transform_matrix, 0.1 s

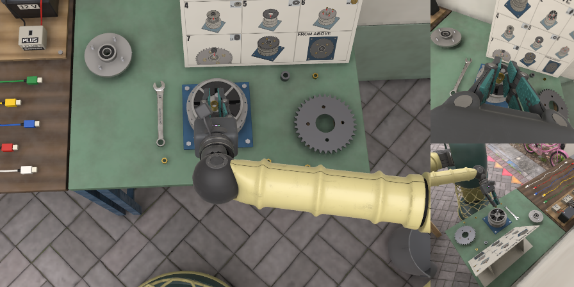R 628 86 190, 76 28 -59, 35 -94 0, 16. Camera 310 -22 1115, 25 8 -97, 31 -95 0
matrix: 0.550 0.348 0.759 0.628 0.206 -0.938 0.280 0.086 0.809 0.002 -0.587 0.190; gripper: 0.016

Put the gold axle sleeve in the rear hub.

matrix: 0.550 0.348 0.759 0.632 0.206 -0.938 0.280 0.086 0.809 0.002 -0.587 0.190; gripper: 0.000
